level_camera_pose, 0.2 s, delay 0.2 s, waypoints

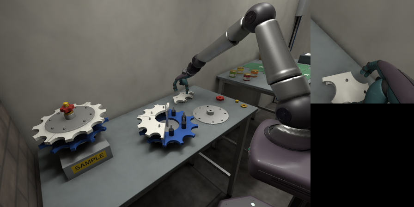R 133 458 982, 0 100 0, -71 0 70, 71, tips 15 4 124, 24 90 125, 7 90 125, -10 40 66, -21 39 59. Base. Camera 1374, -4 48 88, 100 8 0
R533614495500600500429500570071t500500500i500500500m500500500r500500500l500500500 B500500500

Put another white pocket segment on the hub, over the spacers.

R533619496501600500428500570071r500500499 B500501500
